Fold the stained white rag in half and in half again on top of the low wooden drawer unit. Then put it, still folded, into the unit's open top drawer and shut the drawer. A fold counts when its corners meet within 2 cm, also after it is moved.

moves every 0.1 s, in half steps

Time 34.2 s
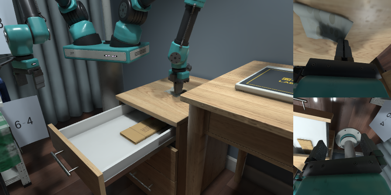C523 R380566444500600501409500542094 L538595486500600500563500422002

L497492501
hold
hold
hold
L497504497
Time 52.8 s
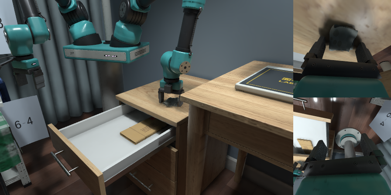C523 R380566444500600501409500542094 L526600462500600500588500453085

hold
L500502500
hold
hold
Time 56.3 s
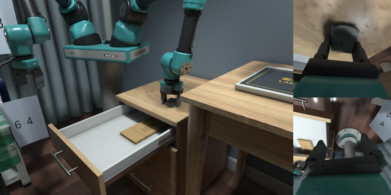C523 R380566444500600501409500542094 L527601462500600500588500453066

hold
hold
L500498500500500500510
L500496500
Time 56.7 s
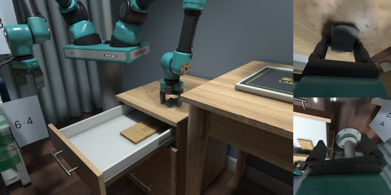C523 R380566444500600501409500542094 L527600462500600501588500453078

L500496500
L500494500
L500494500
L500496500
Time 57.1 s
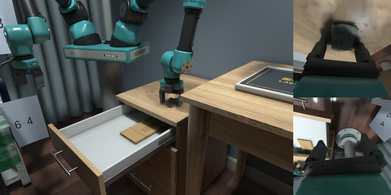C523 R380566444500600501409500542094 L527599462500600500588500453080

hold
hold
L500488500
L499478502500500500482
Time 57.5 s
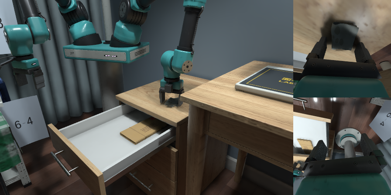C523 R380566444500600501409500542094 L527599462500600501588500453080

L498476504496500494500
L498480504493500486500
L497486503493500481481
L493496510492500479500
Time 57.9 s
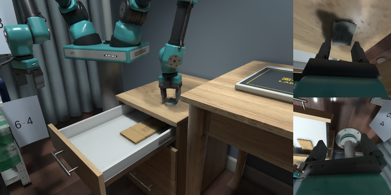C523 R380566444500600501409500542094 L527594463508600496588491453053

L486506516488500477491
L489512510488500477500
L495516502489500480500
L500518500492500488500
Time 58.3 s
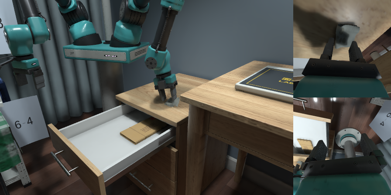C523 R380566444500600501409500542094 L525595464522597489585475454044

L503516499
L503512499501500503500
L500508500505500509496
L500506500506500511500
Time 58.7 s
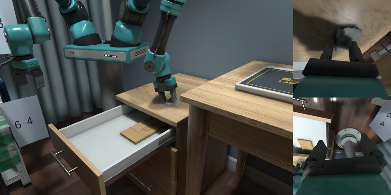C523 R380566444500600501409500542094 L525599464523597488585475455044

L500506500508500512492
L500506500508500512500
L500504500507500514496
L500506500506500511500
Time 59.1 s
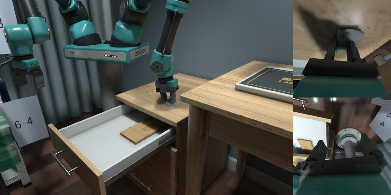C523 R380566444500600501409500542094 L525600464515599493587484454032

L500508500503500508496
L503506497
L506504496499500497495
L508504497497500492500
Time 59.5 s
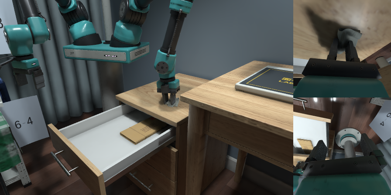C523 R380566444500600501409500542094 L526600464511599495588488453023

L508504497495500491493
L508504497494500489500
L508504497494500489494
L506504496496500489500
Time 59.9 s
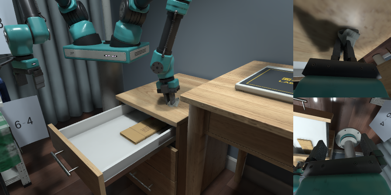C523 R380566444500600501409500542094 L527600463517598491587480454011

L505504498495500491494
L503504497496502494494
hold
L500504500500500500500
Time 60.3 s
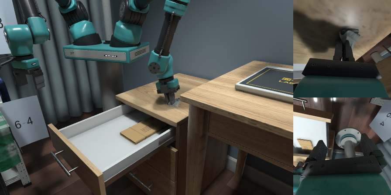C523 R380566444500600501409500542094 L527600463521597489586476454006

L500504500
L500504500500500500490
hold
hold
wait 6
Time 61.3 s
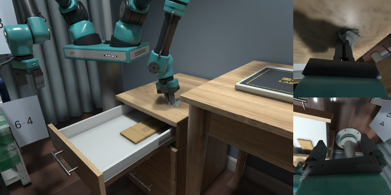C523 R380566444500600501409500542094 L527600463521597489586476454005

L500494500
L500482500
L500470500
L500460500
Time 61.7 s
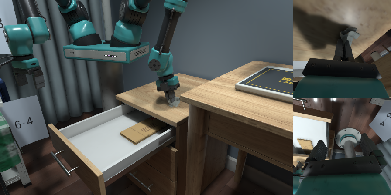C523 R380566444500600501409500542094 L527596463521597489586476454004

L500458500
L500460500
L500474500
L500488500
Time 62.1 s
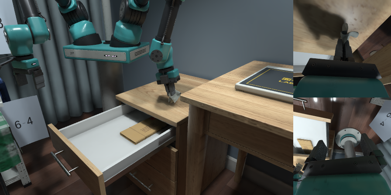C523 R380566444500600501409500542094 L527588463521597489586476454004

hold
hold
hold
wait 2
L504502495493500486500
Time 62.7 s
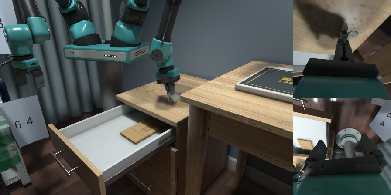C523 R380566444500600501409500542094 L528588463523597488585475455004

L506502492486500472500
L505502489482500468500
L506500487483500466500
L506500487483500466500
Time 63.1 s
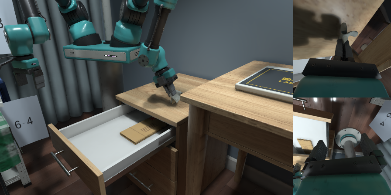C523 R380566444500600501409500542094 L529588461545586477576450459004

L502502490484500468500
L491508500489500480500
L480516511
L471520515
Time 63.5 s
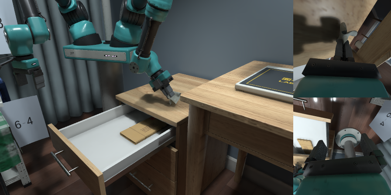C523 R380566444500600501409500542094 L526591461554579471569439463004

L465520519
L461520522
L460520519
L460520519
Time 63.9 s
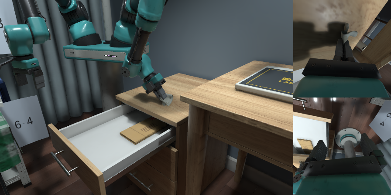C523 R380566444500600501409500542094 L518595466554579471569439462004

L465518519
L470514517
L476510513500498500510
L485504509
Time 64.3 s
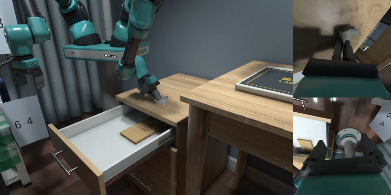C523 R380566444500600501409500542094 L512598469555579472570439463014

L491500505500500500506
L489496506
L482494510
L477490512
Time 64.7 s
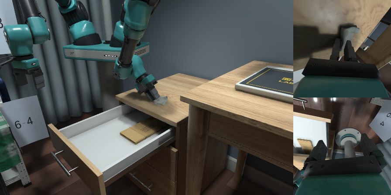C523 R380566444500600501409500542094 L509597471554579472570439463015

L475488513
L475484513
L479480512501500503510
L497484501511500520500
